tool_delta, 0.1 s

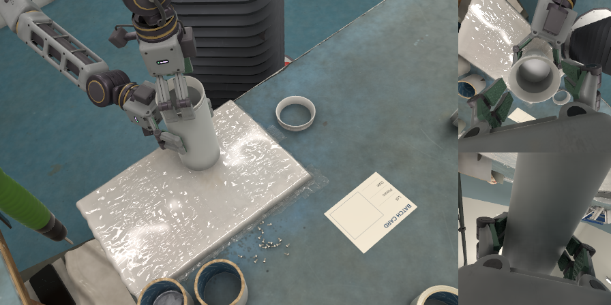R -149 630 473, 85 -1 -53, 53 -1 85, 89. L -155 534 477, 0 100 1, -9 -1 100, 99. Camera 742, -10 84 54, 99 12 0

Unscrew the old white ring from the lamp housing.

R500500500500500500490 L500501500500500523500
